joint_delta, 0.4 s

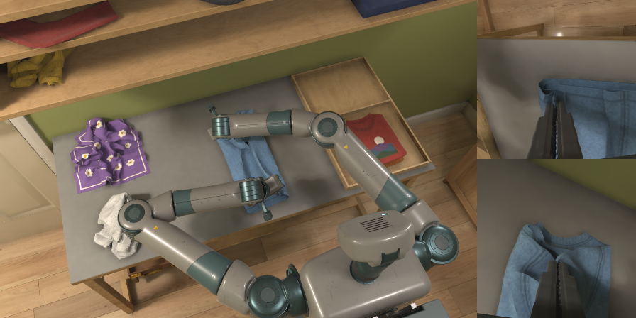R joints 101 -15 -112 56 -101 79 -114, 761 134 843, 50 -24 -83, 7 -95 31, 2. L joints 87 45 -90 142 65 -64 -69, 461 56 835, 27 -49 -83, -7 85 -52, 3. Torso joints 552. Base. Camera -106 368 2191, 47 -14 -87, -30 -95 -1

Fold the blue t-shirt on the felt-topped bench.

R501472507459509509482498 L498505499501497502496499 B500500500
